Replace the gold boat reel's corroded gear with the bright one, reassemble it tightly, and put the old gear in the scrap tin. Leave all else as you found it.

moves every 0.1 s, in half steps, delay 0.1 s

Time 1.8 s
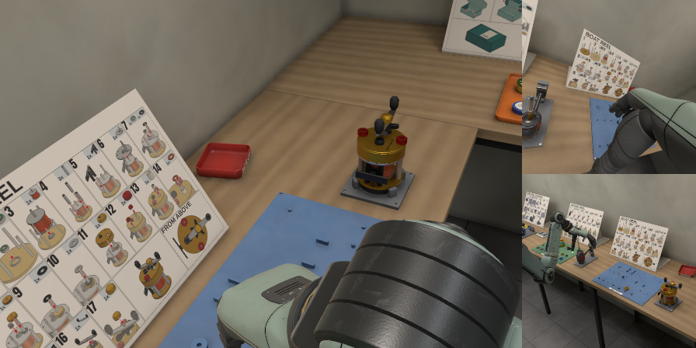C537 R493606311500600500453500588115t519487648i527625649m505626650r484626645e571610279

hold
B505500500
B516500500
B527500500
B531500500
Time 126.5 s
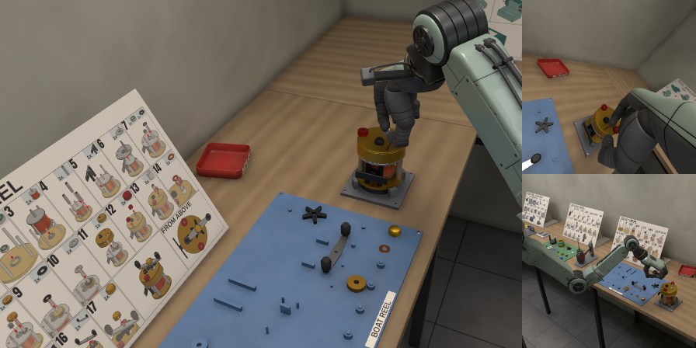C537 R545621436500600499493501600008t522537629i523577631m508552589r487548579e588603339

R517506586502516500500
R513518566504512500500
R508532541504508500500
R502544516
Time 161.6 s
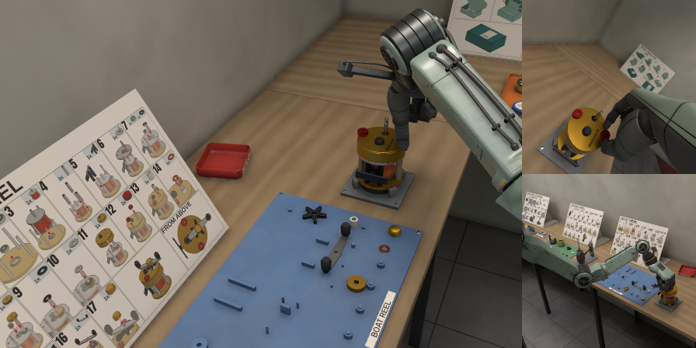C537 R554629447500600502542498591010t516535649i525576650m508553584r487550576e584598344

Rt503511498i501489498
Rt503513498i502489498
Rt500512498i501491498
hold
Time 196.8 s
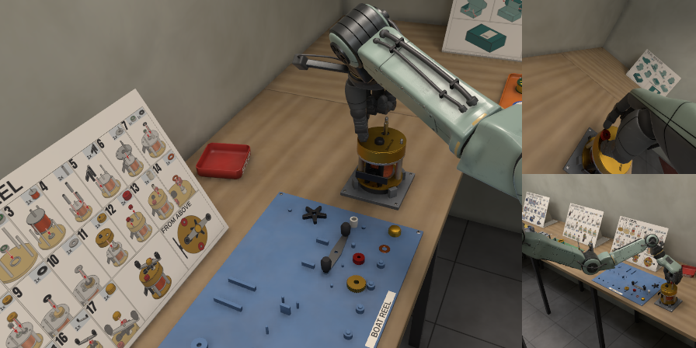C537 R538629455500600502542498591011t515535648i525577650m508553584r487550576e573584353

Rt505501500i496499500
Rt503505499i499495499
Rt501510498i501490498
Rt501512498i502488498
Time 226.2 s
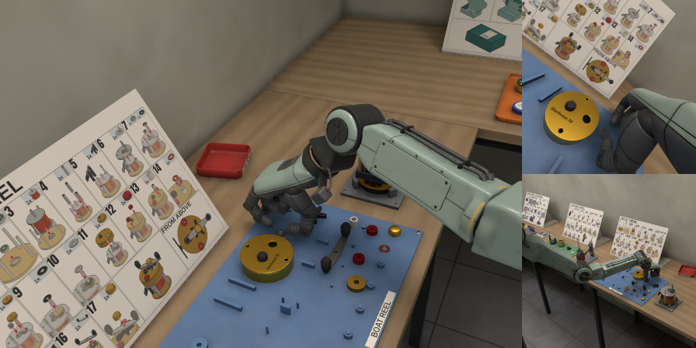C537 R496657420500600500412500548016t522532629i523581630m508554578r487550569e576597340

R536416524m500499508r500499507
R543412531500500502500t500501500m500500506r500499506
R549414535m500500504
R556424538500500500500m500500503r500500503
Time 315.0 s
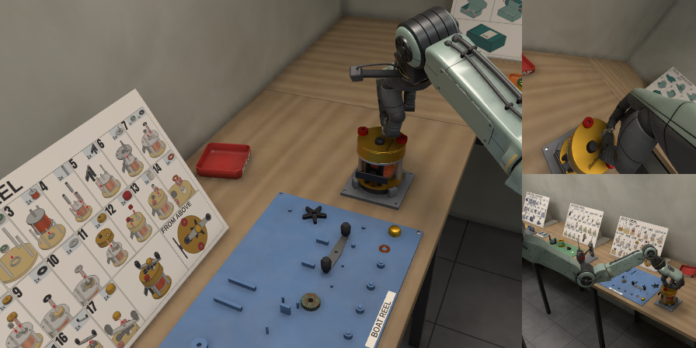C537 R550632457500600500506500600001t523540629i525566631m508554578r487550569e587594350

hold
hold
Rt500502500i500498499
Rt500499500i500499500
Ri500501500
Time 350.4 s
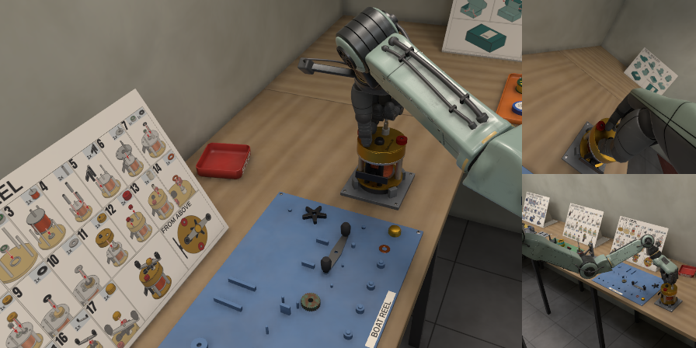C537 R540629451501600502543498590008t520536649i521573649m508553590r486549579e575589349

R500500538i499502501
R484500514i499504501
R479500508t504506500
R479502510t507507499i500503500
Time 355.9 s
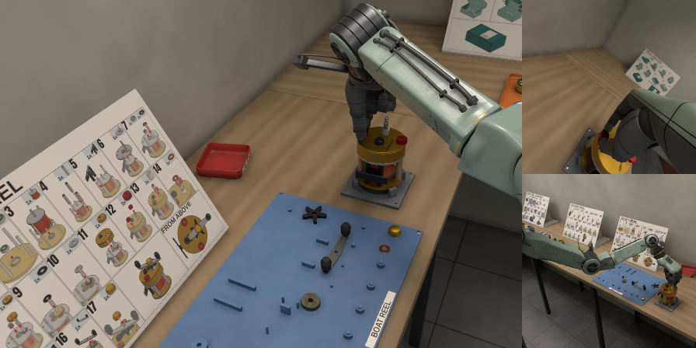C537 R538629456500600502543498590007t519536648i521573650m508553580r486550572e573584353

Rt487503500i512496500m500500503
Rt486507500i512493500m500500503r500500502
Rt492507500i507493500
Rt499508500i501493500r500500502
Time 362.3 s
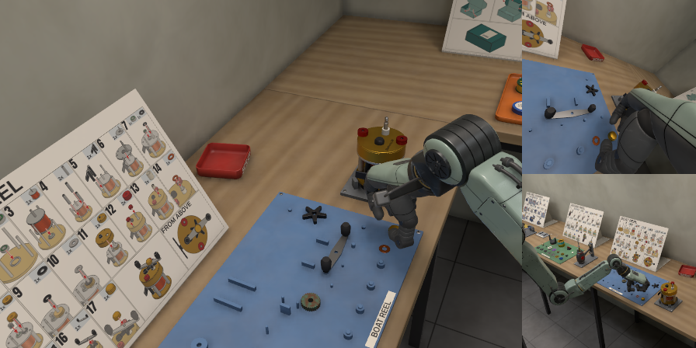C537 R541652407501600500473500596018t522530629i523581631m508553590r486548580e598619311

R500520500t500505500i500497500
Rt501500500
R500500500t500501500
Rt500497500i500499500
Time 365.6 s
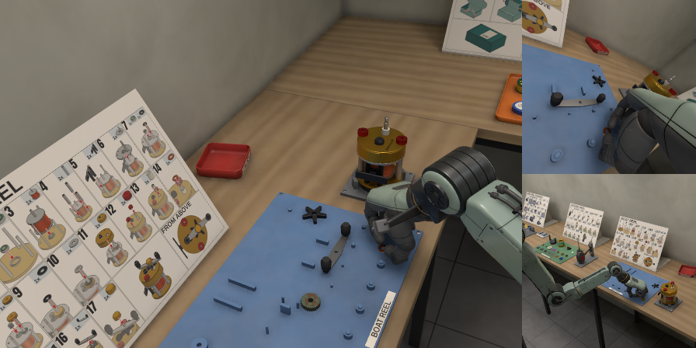C537 R541661407500600500473500596003t522539629i525571630m508553581r487549573e600620308

R500500498
R500482500
R501454506
R504428521i500497499m500501500r500501500
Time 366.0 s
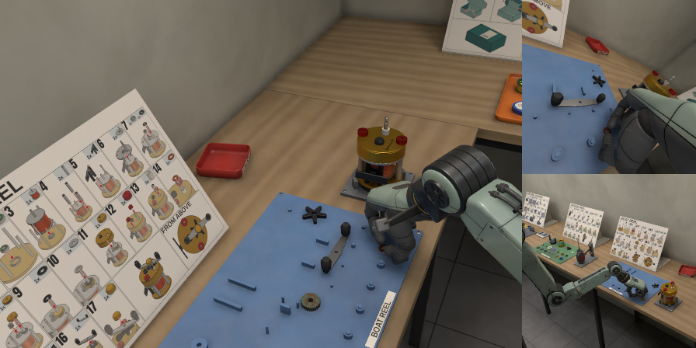C537 R541659406500600500473500596003t523539629i525571630m508553578r487550570e600620308

R505412533t500503499m500500502r500500501
R506408541500498500500r500500502
R507410547m500500503
R508416555r500500502
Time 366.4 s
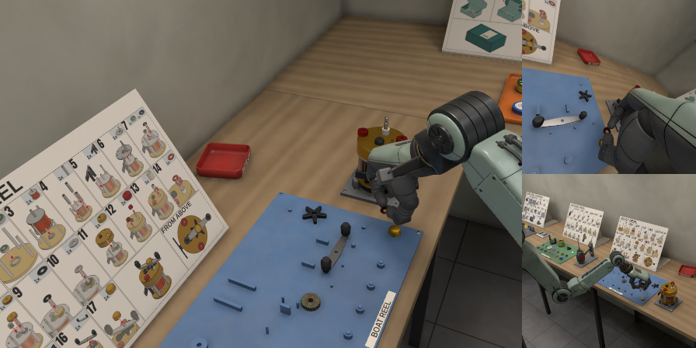C537 R542641413500600500472500596003t523540629i524571631m508553580r487550571e596616317

R513426568
R514442580
R515458588
R516474596
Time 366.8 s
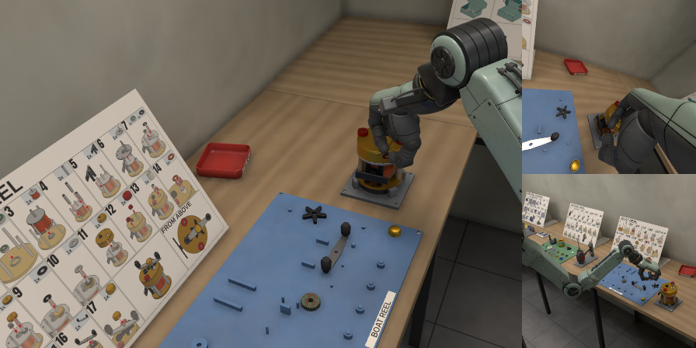C537 R544625428500600500472500596003t523540629i524571631m508553582r487550573e591608332

R516488596
R516496592502498500500
R516502580
R510512553t500504498i501496498m500500499r500500499
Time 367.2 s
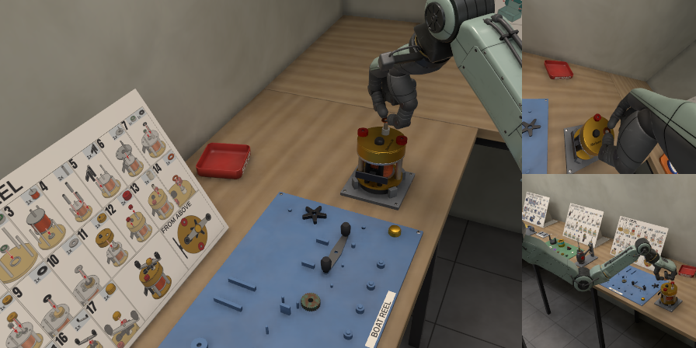C537 R547621449501600499471501596003t523540629i524571631m508553582r487550573e590596348

R505520527i501495498m500500498r500500498
R499516508m500500497
Ri501496498r500501498
Rt500503499i501497498m501500500r499500500
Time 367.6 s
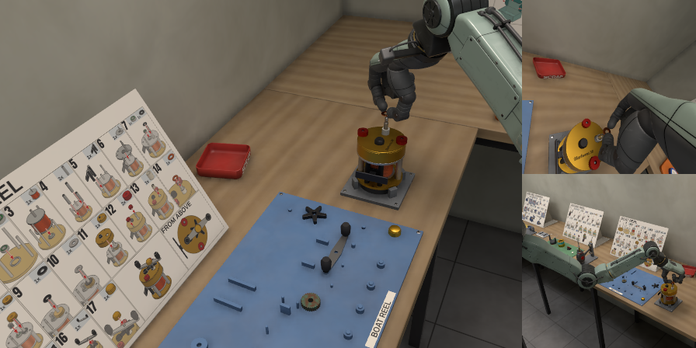C537 R549624457500600499471501596003t522539629i524570631m508553580r487550571e591592353

Rm500500502r500500501
Ri500497498r500499502
R502504498m500500502
R502508498
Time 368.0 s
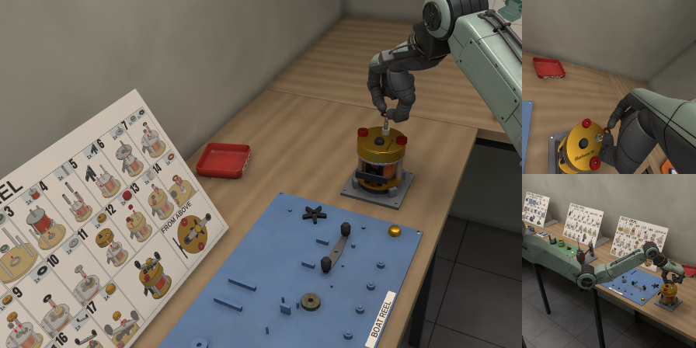C537 R549624457500600500471500596003t522539629i525570630m508553580r486550571e591593352

R502512500
R500514500
R500516498
R500516498
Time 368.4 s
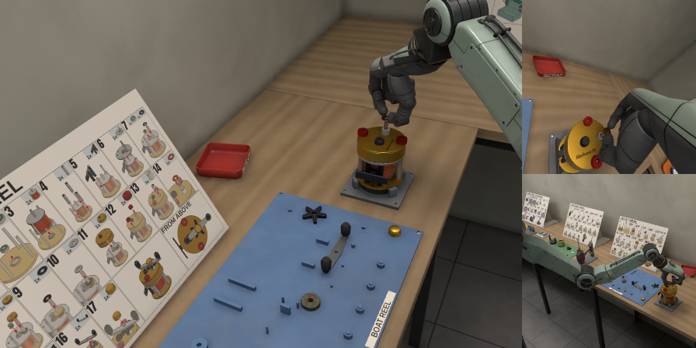C537 R549627457500600500471500596003t522539629i524570630m508553581r486550572e591594352

R500510500
R500504500
hold
hold
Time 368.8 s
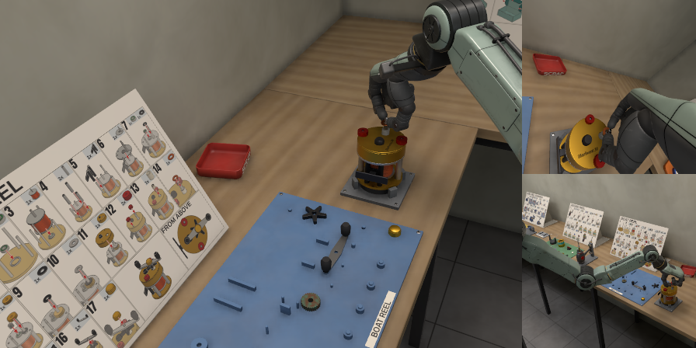C537 R549629456500600500471500596003t522540629i524570630m508553581r486550572e591594351

R500506500
R500510500
R500514498
R500514498t500503499r500500501
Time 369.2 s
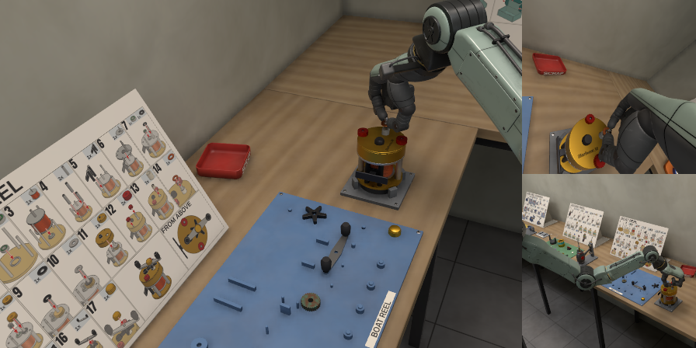C537 R549630457500600500471500596003t522540629i524570630m508553581r486550572e591594351

hold
Ri501496499r500500499
R500500500t500503498m500500499
Rt500504498i501495498m500500498r500501498
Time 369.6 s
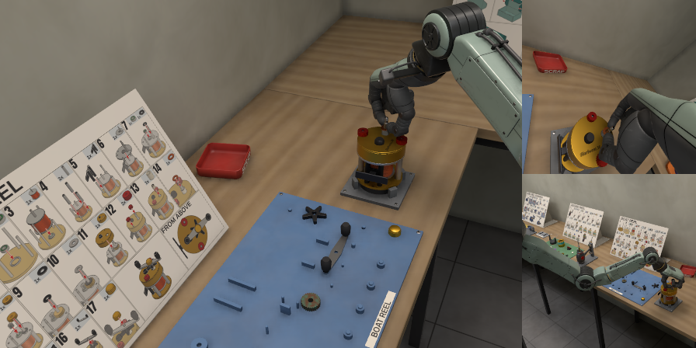C537 R549632456500600500471500596002t522540629i524571630m508553581r486550573e592595350

Rt500503498i500497498
Rt500501500i500499500m500500501r500500501
Rt500500501i500501500
Rt500499500
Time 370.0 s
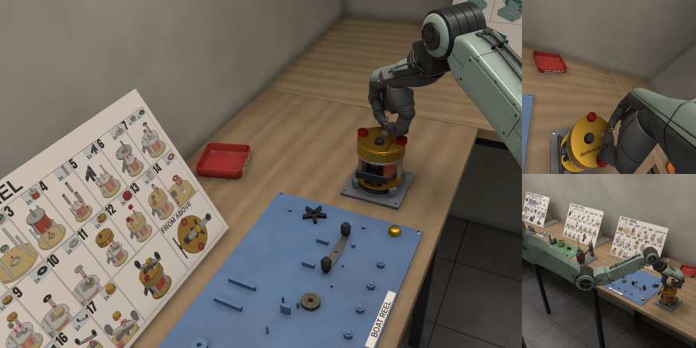C537 R549632456500600500471500596003t522540629i524571631m509553580r486550571e592595351

Ri500502500
Rt500498500
Rt500496500i499504500m500500501r500499501
Rt500493500i499507500m500499504r500499504
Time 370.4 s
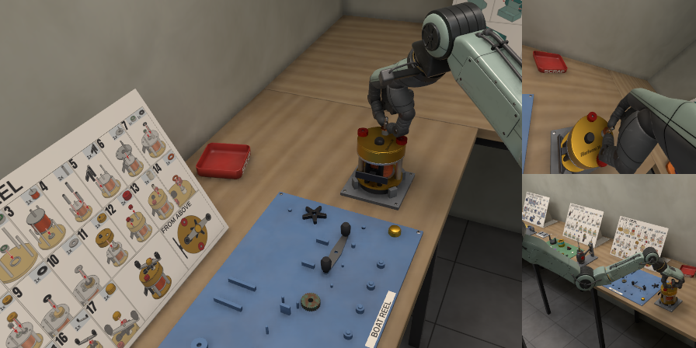C537 R549632456500600500471500596005t522539629i524572631m508553581r486550572e592595350

Rt501491502i499509500m500499506r500499505
Rt500494500i499507500m499500506r500499505
Rt500497499
Rr500500502
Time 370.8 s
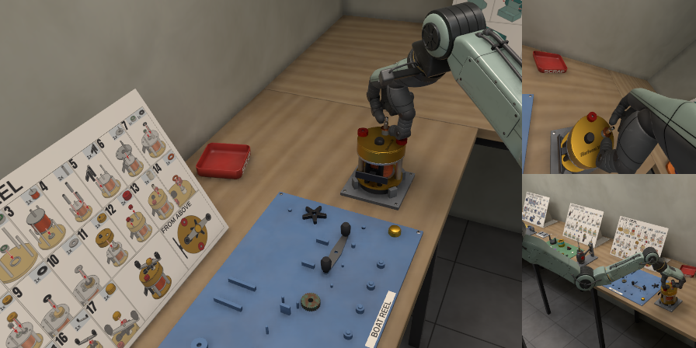C537 R549632456500600500471500596017t522530630i523581631m508552587r487548577e592595350

R500496500m500500501
R500480500r500500501
R498462498
R489456493
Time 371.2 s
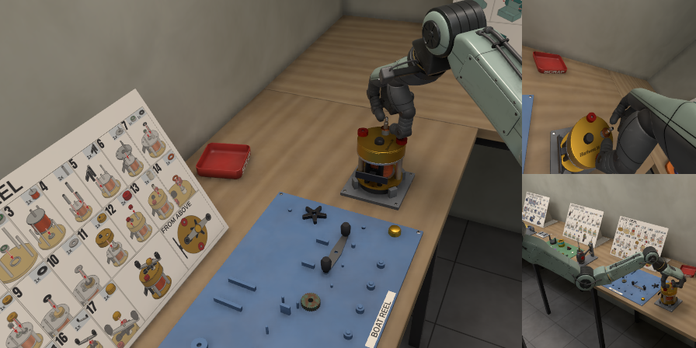C537 R549630456500600500471500596019t522530629i523583631m508552589r487548579e591595351

R476460483
R451478465500502500500
R429498448
R420516439
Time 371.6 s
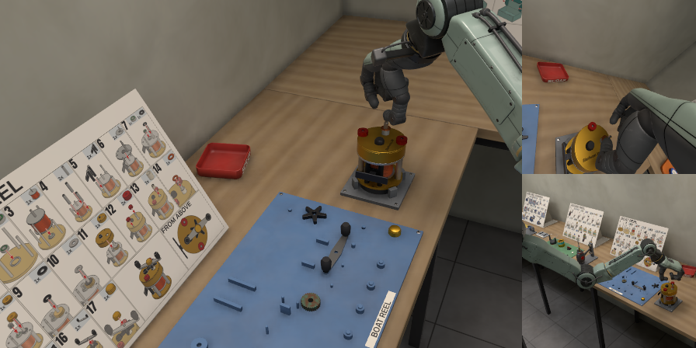C537 R544622452500600501471499596019t522530629i523583631m508552589r487548580e588594350

R422528441
R429546448
R437560453
R448574460
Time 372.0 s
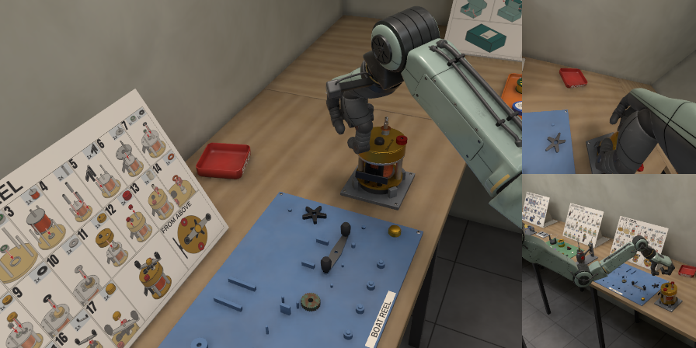C537 R528627441500600501472499596019t522530629i523583631m508552589r487548580e581598341

R457582469500502500500
R466582476
R476576481
R487558489
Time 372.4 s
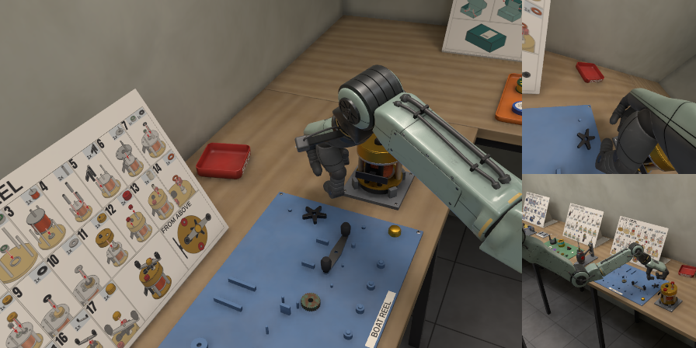C537 R516646432501600500473500596019t522530629i523583631m508552589r487548580e579601335

R494538495
R498518498
hold
hold
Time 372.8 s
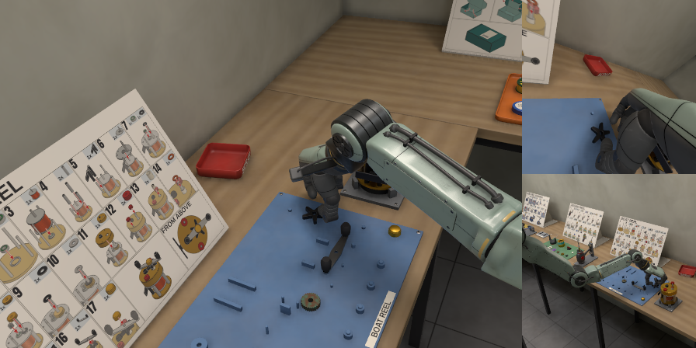C537 R514655430500600500473500596019t522530629i523583631m508552589r487548580e578602334

hold
hold
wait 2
R500514502500496500500
R500526502500494500500
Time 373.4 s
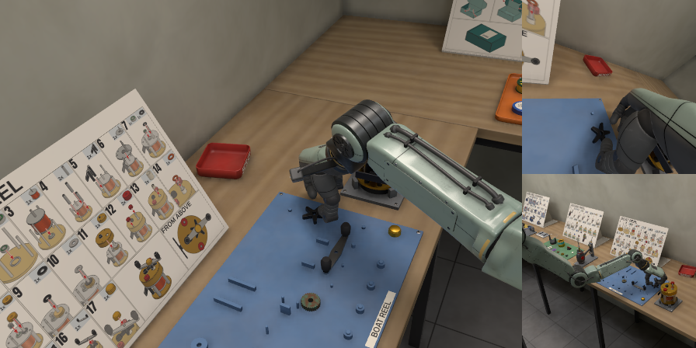C537 R514655430500600500472500596019t522530629i523583631m508552589r487548580e578603334

R500526502500496500500
R500520500
hold
hold
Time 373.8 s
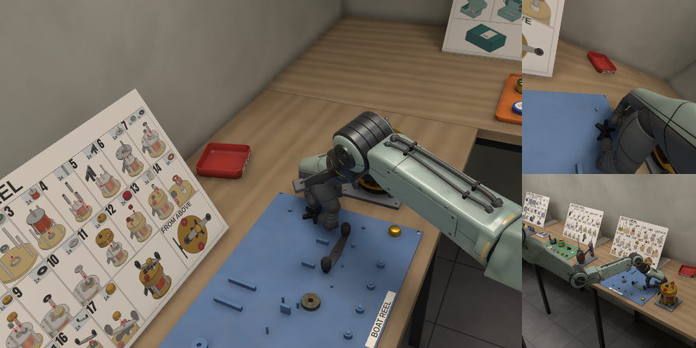C537 R514660431500600500470500595019t522530629i523583630m508552589r487548580e579602334

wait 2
Rt500503500i500496500
Rt500507500i501493500
Rt500510500i501490500
Rt500510500
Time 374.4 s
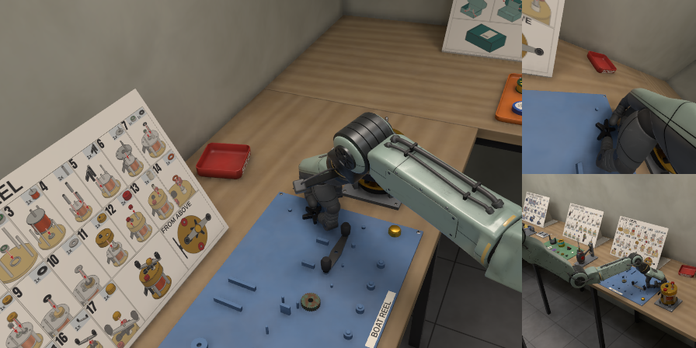C537 R514660431500600500470500595012t522534629i523578631m508552589r487548580e579603334

Rt500503500i500499500
Rt501497498i501498498m500500499r500500499
Rt501498497i501495496m500500496r500500497
Ri501495497r500500496
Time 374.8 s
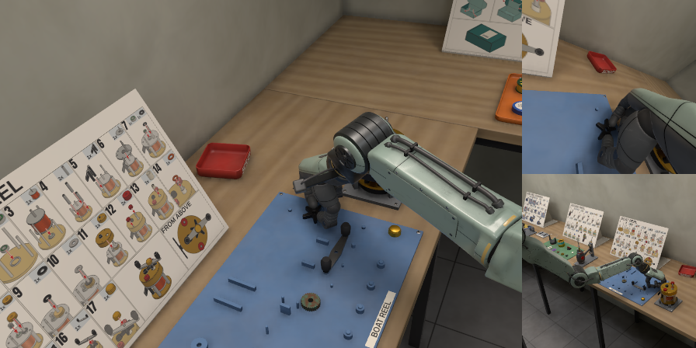C537 R514660431500600500470500595009t522535628i524575631m508552589r487548579e579603334

R500500500t500502500i500497500m500500496
Rt500501500i500499500m500500496r500500497
Rr500501497
hold
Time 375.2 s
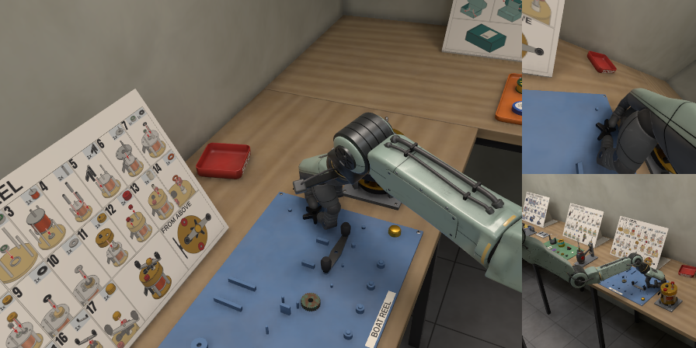C537 R514660431500600500470500595009t523535628i524574630m508553583r487548575e579603334

Rt499502500i500497500r500501499
R502486500
R504460502
R511434509
R520412516
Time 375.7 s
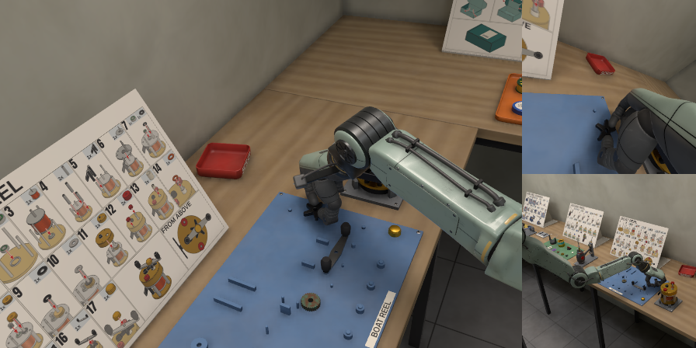C537 R515656431500600500470500595009t522535629i524574631m508552582r487549573e579603334

R532400523
R539400528t501503498i501496498m500500499r500501499
R547410535m500501498r500501498
R560422545i501495498m500501497r500501497
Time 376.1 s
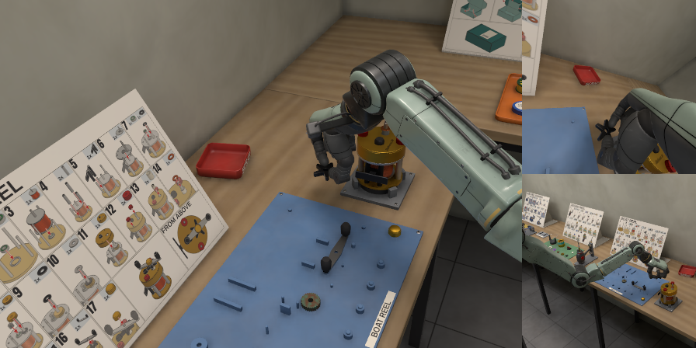C537 R521636435500600501470499595009t522535629i524574631m508552582r487550573e580601338

R571438554498502500500m500501497r500501497
R582458559m500500497r500501497
R584476559m500500497
R578490557
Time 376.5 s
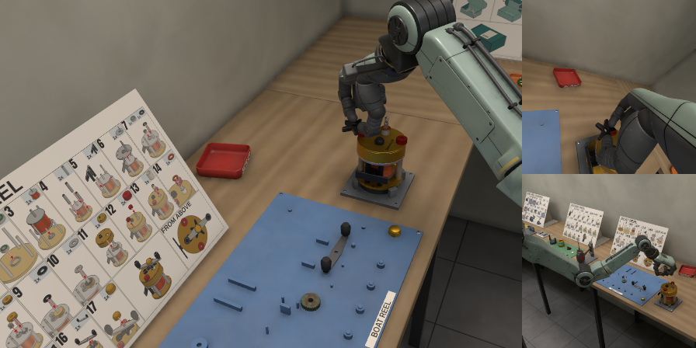C537 R536622447500600500470500596009t523535629i524574631m508554578r486551569e585596347

R562504545
R537518528
R517518512
R504508502
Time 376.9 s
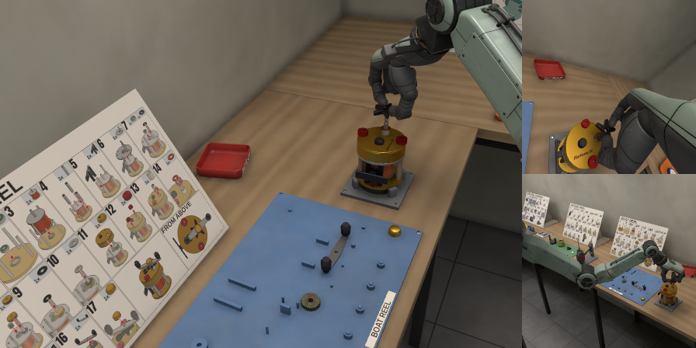C537 R550623457500600500470500596009t523535629i524574631m508554576r486551568e591593353

hold
R500500500
R500500500500502500500
hold
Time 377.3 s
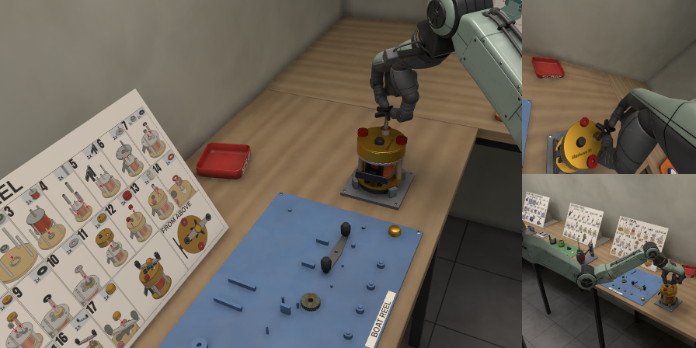C537 R550624457500600500470500596009t523535629i524574631m508554576r486551568e591593352

hold
R500504498
R500508498
R500512500
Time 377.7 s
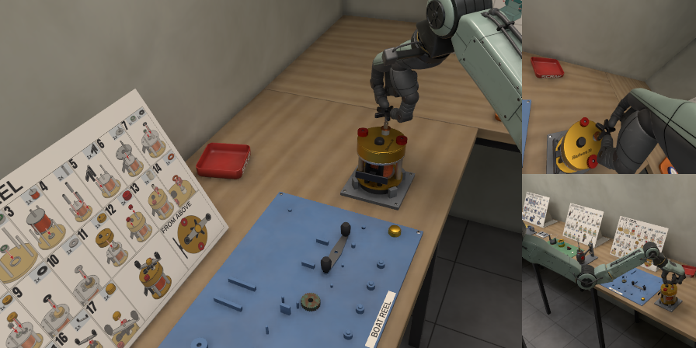C537 R550624457500600500471500596009t523535629i524574631m508554576r486551568e591593352

R500514500
R500516500
R500516500
R500510500
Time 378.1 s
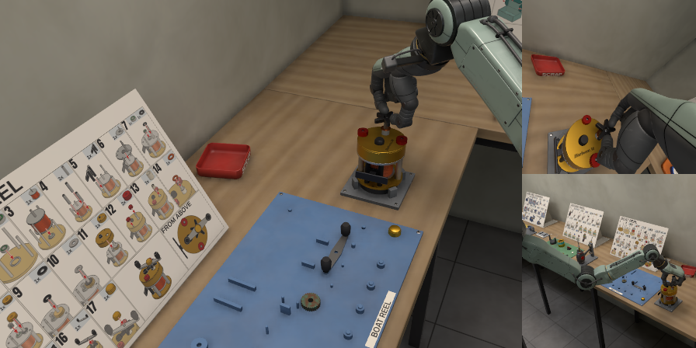C537 R550627457500600500471500596009t523535629i524574631m508554576r486551568e592594352

hold
hold
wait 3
R500506500
R500510500t499503499i501494497r500500499
